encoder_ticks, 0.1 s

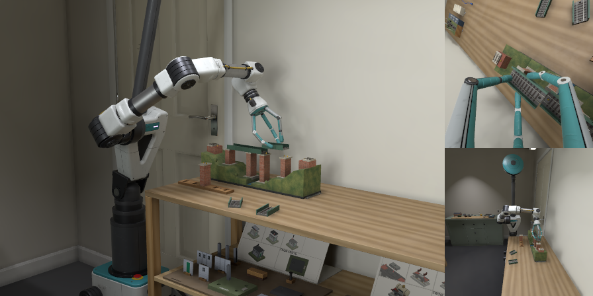R joints 143 -11 -99 76 -87 84 91, 589 244 984, 59 -5 -81, -80 7 -59, 41, tips 0 -24 198, 26 12 199, -26 12 199. Torso joints 163. Camera 1770 -1703 1390, -59 79 -18, 80 60 0
3671,1920,922,2911,1061,3005,3083,41,0,-24,198,26,12,199,-26,12,199,163

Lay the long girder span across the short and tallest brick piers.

3661,1923,923,2904,1068,3005,3074,27,0,-24,198,18,10,197,-18,10,198,163
